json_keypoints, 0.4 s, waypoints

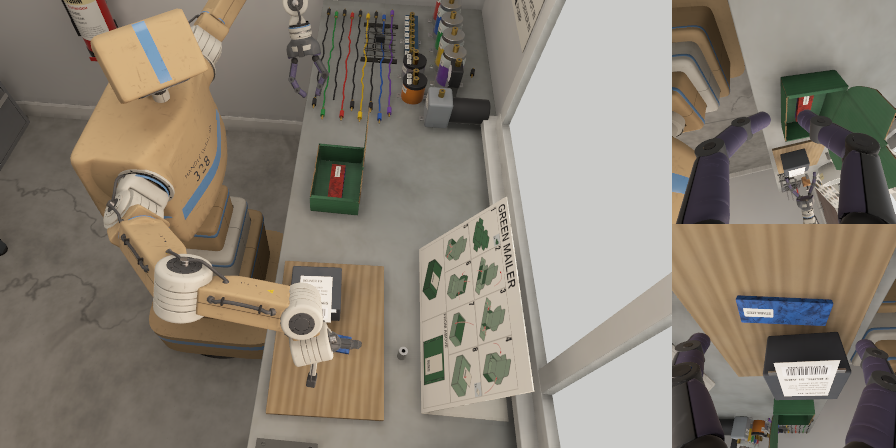R 451 -436 92, 4 38 -93, -100 9 0, 126, tips 0 -79 143, 0 78 144. L 344 246 183, 20 -42 -88, 98 3 21, 25, tips 0 21 146, 0 -21 146. Base. Camera 497 -784 1101, -4 54 -84, 100 9 2
{"right": {"points": [447.0, -481.5, 203.3, 524.0, -443.1, 92.2, 378.5, -429.7, 92.1], "thumb": [0.0, -79.0, 143.4], "index": [0.0, 78.2, 144.0]}, "left": {"points": [320.2, 297.0, 289.0, 366.2, 246.8, 187.6, 321.8, 245.5, 178.2], "thumb": [0.0, 21.2, 145.9], "index": [0.0, -20.8, 146.4]}, "base": [0.0, 0.0, 0.000]}

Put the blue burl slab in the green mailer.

{"right": {"points": [447.7, -465.4, 134.7, 524.8, -427.0, 23.7, 379.3, -413.6, 23.4], "thumb": [0.0, -79.5, 143.6], "index": [0.0, 78.3, 143.9]}, "left": {"points": [320.6, 296.4, 288.9, 367.0, 246.3, 187.6, 321.8, 245.0, 178.1], "thumb": [0.0, 21.6, 145.7], "index": [0.0, -21.1, 146.5]}, "base": [0.0, -0.2, 0.000]}
